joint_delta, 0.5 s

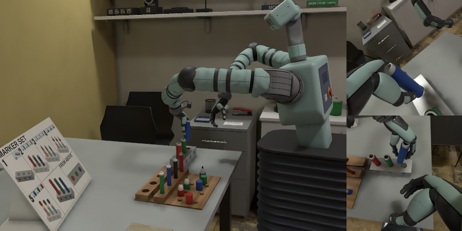R joints 105 55 -98 123 -109 47 -72, 394 1 172, -46 62 -64, 77 -8 -63, 44, tips 13 11 104, 20 68 105, 6 67 105. L joints 101 40 -101 74 -67 60 126, 541 51 112, -21 18 -96, -16 96 22, 18, tips 13 -23 104, 20 -57 105, 5 -51 104. Torso joints 195. Base. Camera -231 1541 610, 48 -85 -24, -88 -48 -3

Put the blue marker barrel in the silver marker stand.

R500500500500500500500499t500501501i500500500m500499501 L477484497482497486492485t501495499i499504499m500500500 B500500500
